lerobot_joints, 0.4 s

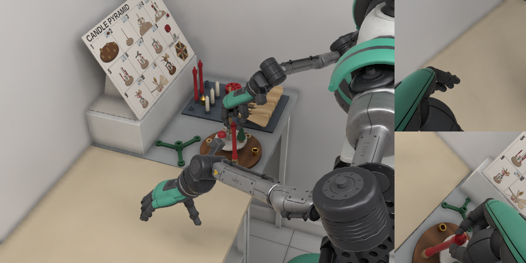R joints 17 34 -50 123 7 -80 51, 391 -70 175, 2 0 -100, 99 13 2, 5, tips 15 34 124, 16 62 126, 6 45 63, -11 43 56, -22 42 51. L joints 63 92 -86 122 49 -41 49, 406 359 227, -1 0 -100, -100 0 1, 96, tips 15 12 123, 21 -106 124, 4 -106 125, -13 -107 122, -28 -104 102. Torso joints 442. Base. Camera 45 1028 1075, 31 -72 -62, -93 -35 -6
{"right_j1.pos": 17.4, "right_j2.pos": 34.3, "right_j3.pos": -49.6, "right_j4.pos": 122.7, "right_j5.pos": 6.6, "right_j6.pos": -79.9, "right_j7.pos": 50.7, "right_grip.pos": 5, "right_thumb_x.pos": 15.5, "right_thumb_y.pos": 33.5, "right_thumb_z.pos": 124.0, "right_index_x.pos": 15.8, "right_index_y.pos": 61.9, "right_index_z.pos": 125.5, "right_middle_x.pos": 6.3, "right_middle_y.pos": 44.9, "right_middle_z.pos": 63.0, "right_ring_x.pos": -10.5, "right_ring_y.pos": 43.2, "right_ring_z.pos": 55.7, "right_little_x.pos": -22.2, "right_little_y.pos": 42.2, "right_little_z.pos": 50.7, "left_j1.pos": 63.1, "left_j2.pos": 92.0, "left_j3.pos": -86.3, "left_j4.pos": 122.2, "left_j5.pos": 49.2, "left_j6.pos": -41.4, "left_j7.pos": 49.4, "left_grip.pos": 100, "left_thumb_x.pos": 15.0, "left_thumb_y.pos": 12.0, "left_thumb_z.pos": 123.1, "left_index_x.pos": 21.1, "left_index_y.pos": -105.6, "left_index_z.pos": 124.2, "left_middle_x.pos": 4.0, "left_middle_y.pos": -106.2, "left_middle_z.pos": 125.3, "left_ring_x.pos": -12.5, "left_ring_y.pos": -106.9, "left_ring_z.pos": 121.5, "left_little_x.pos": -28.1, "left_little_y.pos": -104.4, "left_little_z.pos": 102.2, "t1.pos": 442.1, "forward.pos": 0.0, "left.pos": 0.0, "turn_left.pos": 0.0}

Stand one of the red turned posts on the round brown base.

{"right_j1.pos": 16.1, "right_j2.pos": 34.8, "right_j3.pos": -50.4, "right_j4.pos": 122.1, "right_j5.pos": 4.2, "right_j6.pos": -77.7, "right_j7.pos": 51.6, "right_grip.pos": 0, "right_thumb_x.pos": 16.4, "right_thumb_y.pos": 45.0, "right_thumb_z.pos": 121.3, "right_index_x.pos": 16.9, "right_index_y.pos": 50.0, "right_index_z.pos": 121.5, "right_middle_x.pos": 6.2, "right_middle_y.pos": 44.9, "right_middle_z.pos": 62.9, "right_ring_x.pos": -10.3, "right_ring_y.pos": 42.6, "right_ring_z.pos": 56.0, "right_little_x.pos": -21.8, "right_little_y.pos": 42.1, "right_little_z.pos": 50.6, "left_j1.pos": 63.1, "left_j2.pos": 92.0, "left_j3.pos": -86.3, "left_j4.pos": 122.2, "left_j5.pos": 49.2, "left_j6.pos": -41.4, "left_j7.pos": 49.4, "left_grip.pos": 100, "left_thumb_x.pos": 15.0, "left_thumb_y.pos": 12.0, "left_thumb_z.pos": 123.1, "left_index_x.pos": 21.1, "left_index_y.pos": -105.6, "left_index_z.pos": 124.2, "left_middle_x.pos": 4.0, "left_middle_y.pos": -106.2, "left_middle_z.pos": 125.3, "left_ring_x.pos": -12.6, "left_ring_y.pos": -106.9, "left_ring_z.pos": 121.5, "left_little_x.pos": -28.1, "left_little_y.pos": -104.4, "left_little_z.pos": 102.2, "t1.pos": 442.1, "forward.pos": 0.0, "left.pos": 0.0, "turn_left.pos": 0.0}
